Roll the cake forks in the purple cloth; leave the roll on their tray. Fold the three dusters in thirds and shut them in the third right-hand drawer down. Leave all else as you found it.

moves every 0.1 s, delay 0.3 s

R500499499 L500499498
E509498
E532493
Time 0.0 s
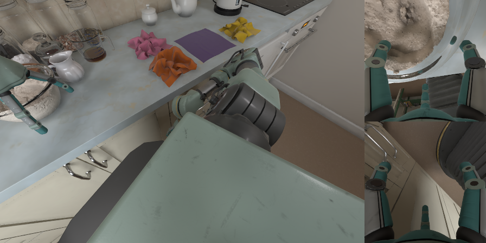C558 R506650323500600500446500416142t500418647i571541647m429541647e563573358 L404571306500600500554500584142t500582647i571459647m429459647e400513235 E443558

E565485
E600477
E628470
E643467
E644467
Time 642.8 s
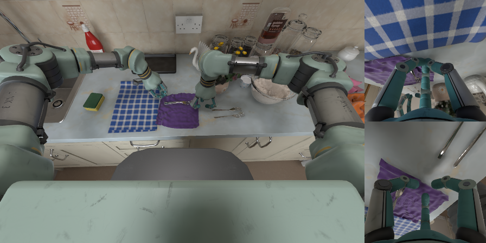C560 R531629346500600501501501400028t500478633i519511633m481511632e597558317 L477634370537593507463508593000t500505648i507496647m494498648e411552317 E500560

R539502487500496500500
R540502487500496500500
R539502487500496500500
R538504487
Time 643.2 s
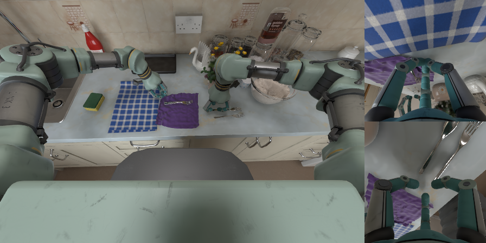C560 R545629342500600500504500400028t500478633i519511633m481511632e609558309 L477634370537593507463508593000t500505648i507496647m494498648e411552317 E500560

R533507488499497499500
R522512491
R511515496
R502511499
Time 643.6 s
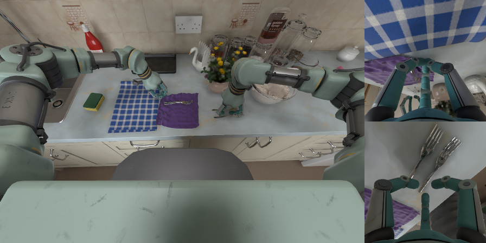C560 R560631338500600500509500400028t500478633i519511633m481511632e619559301 L477634370537593507463508593000t500505648i507496647m494498648e411552317 E500560

hold
R498500499
hold
hold
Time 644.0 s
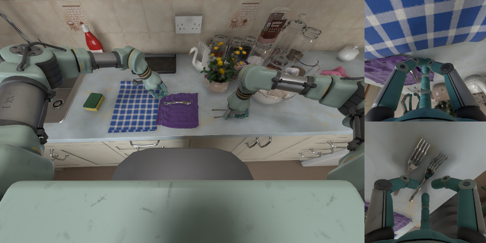C560 R563636337500600499510499400028t500478633i519511633m481511632e620561299 L477634370537593507463508593000t500505648i507496647m494498648e411552317 E500560

hold
hold
R499499499
R498499499
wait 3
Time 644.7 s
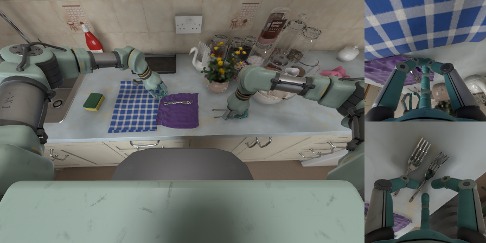C560 R563636337500600499510499400028t500478633i519511633m481511632e620562299 L477634370537593507463508593000t500505648i507496647m494498648e411552317 E500560

R499500499
R498503499
R497505499
R497506499
hold
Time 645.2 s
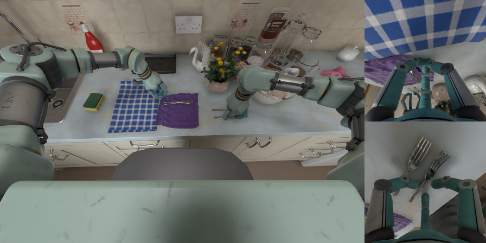C560 R562636337500600499510499400028t500478633i519511633m481511632e620562300 L477634370537593507463508593000t500505648i507496647m494498648e411552317 E500560

hold
R500499499
hold
hold
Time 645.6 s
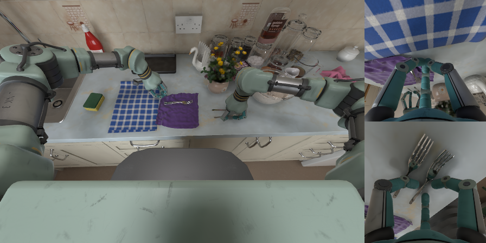C560 R562638337500600499510499400028t500478633i519511633m481511632e619563300 L477634370537593507463508593000t500505648i507496647m494498648e411552317 E500560

R500500499
R500502499
R500504499
R500505499
R500505499
R499505499
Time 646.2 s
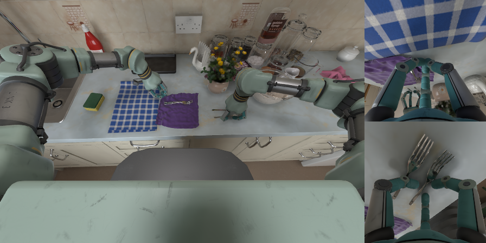C560 R562639337500600499510499400028t500478633i519511633m481511632e619564300 L477634370537593507463508593000t500505648i507496647m494498648e411552317 E500560

R500499499
R499498499
Ri500500501m499500501
Rt500500501
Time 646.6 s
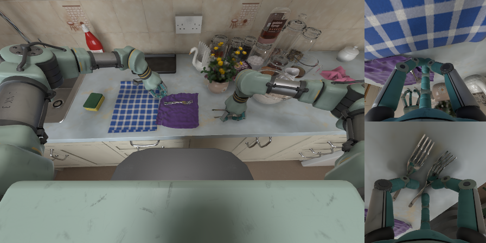C560 R562640337500600499510499400028t500478632i519511632m481511632e619564300 L477634370537593507463508593000t500505648i507496647m494498648e411552317 E500560

hold
hold
Rt500501500i499499500m501500500
Rt500505500i495497500m504497500
R500500499
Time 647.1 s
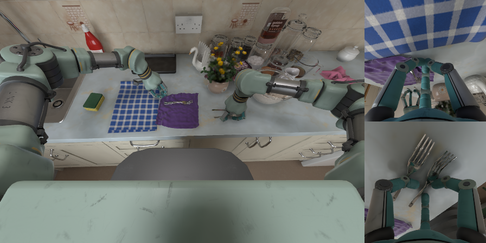C560 R562640337500600499510499400028t500478633i519511633m481511633e619564300 L477634370537593507463508593000t500505648i507496647m494498648e411552317 E500560

Rt500504500i495497500m504497500
Rt500504500i495497500m505498500
Ri496498500m505498500
Rt500504500i496498500m504498500
Rt500504500i496498500m504497500
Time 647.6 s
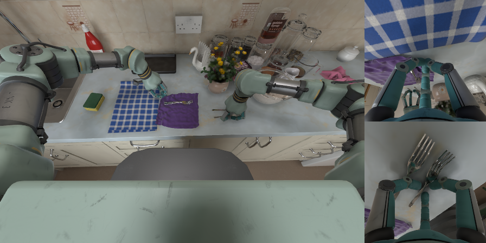C560 R562640337500600499510499400017t500483632i514508633m485508633e619564300 L477634370537593507463508593000t500505648i507496647m494498648e411552317 E500560

Rt500499500i496497500m504497500
Ri496497500m504497500
Ri500500499m505497500
Ri501501500m505497500
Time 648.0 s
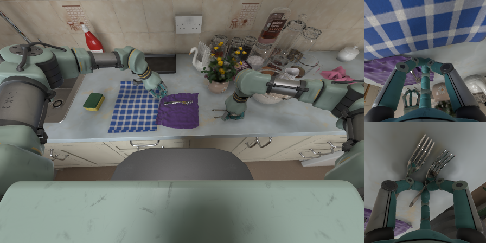C560 R562640337500600499510499400008t500487633i509506633m490506633e619564300 L477634370537593507463508593000t500505648i507496647m494498648e411552317 E500560

Rt500501499i499499499m501499499
Rt500504498i495497497m502498497
Rt500505498i493496496m504497496
hold
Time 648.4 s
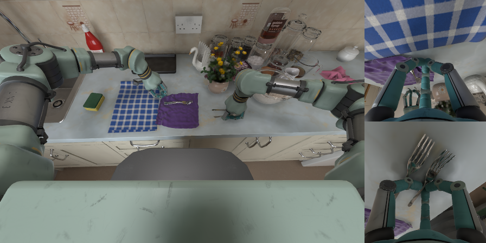C560 R562640337500600499510499400006t500485633i509505633m494504633e619564300 L477634370537593507463508593000t500505648i507496647m494498648e411552317 E500560

R499500498
hold
hold
hold
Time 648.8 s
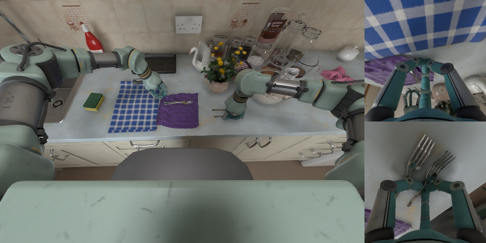C560 R562640337500600499510499400004t500486632i507504632m493504632e619564300 L477634370537593507463508593000t500505648i507496647m494498648e411552317 E500560

hold
hold
hold
R500499498
hold
R500500499m505499497
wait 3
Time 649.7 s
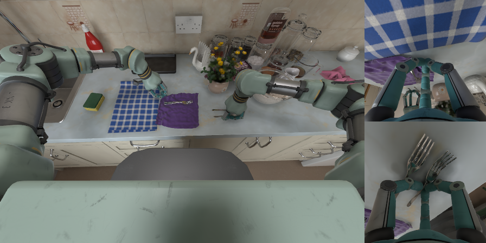C560 R562640337500600499510499400004t500486632i507504632m493504632e619564300 L477634370537593507463508593000t500505648i507496647m494498648e411552317 E500560

hold
R500495499
R500492499
R499488499
R499487499
R499486498
R500487498
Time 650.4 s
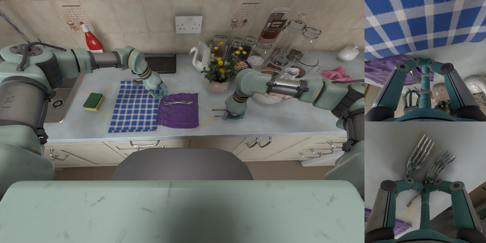C560 R562639337500600499510499400004t500486632i507504632m493504632e619563300 L477634370537593507463508593000t500505648i507496647m494498648e411552317 E500560

hold
hold
hold
hold
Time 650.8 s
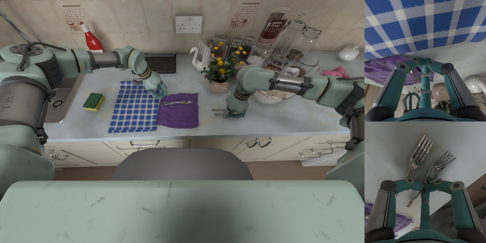C560 R562635337500600499510499400004t500486632i507504632m493504632e620561300 L477634370537593507463508593000t500505648i507496647m494498648e411552317 E500560

R493497500
R487496501
R477494503i494497496m506500497
R471493505
R465492505
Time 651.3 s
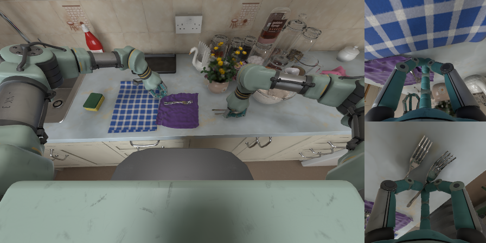C560 R561634337500600499510499400004t500486632i507504632m493504632e619561301 L477634370537593507463508593000t500505648i507496647m494498648e411552317 E500560

R464492505t500504498i494496496m506496496
R464492505
R465492506
R466493508m506497496
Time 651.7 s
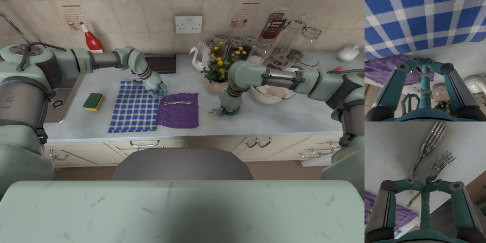C560 R551632339500600499510499400004t500487632i507505633m493504633e611560308 L477634370537593507463508593000t500505648i507496647m494498648e411552317 E500560

R467496511501500501500
R467498513
R468499514
R468499515
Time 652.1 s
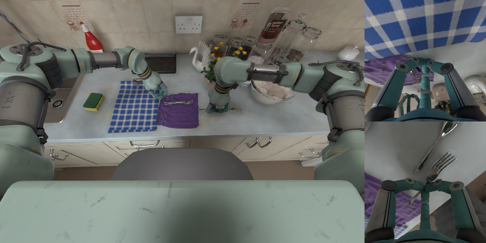C560 R539630341500600499510499400003t500487632i506505633m493504633e601559314 L477634370537593507463508593000t500505648i507496647m494498648e411552317 E500560

R468499515
R467499515
R468499514501501500500
R468499514
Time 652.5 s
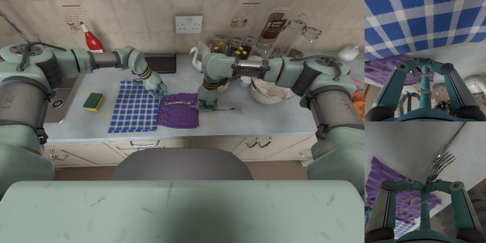C560 R528630347500600500510500400003t500487632i506505633m493504633e590560319 L477634370537593507463508593000t500505648i507496647m494498648e411552317 E500560

R468499514
R468499514
R468499514
R468502511
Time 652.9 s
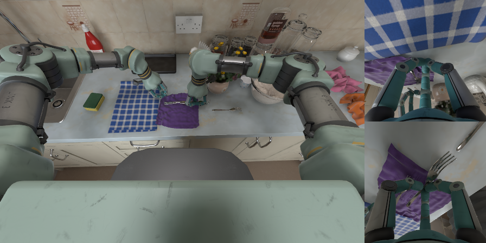C560 R515630353500600500509500400003t500487632i506505633m493504633e578560323 L477634370537593507463508593000t500505648i507496647m494498648e411552317 E500560

R468505507
R473506503
R479504502
R488501501
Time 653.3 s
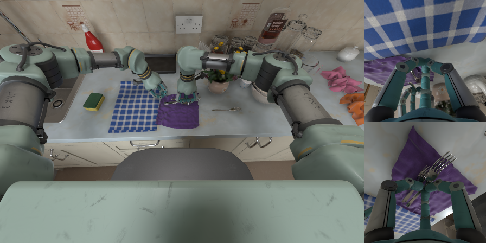C560 R505631357500600500509500400003t500487632i506505633m493504633e566561324 L477634370537593507463508593000t500505648i507496647m494498648e411552317 E500560

hold
hold
hold
hold
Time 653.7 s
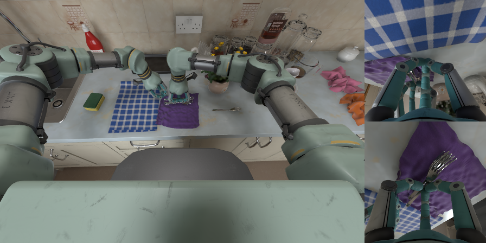C560 R498633358500600500509500400003t500487632i506505633m493504633e560563324 L477634370537593507463508593000t500505648i507496647m494498648e411552317 E500560

hold
R502499498
R503499498
hold
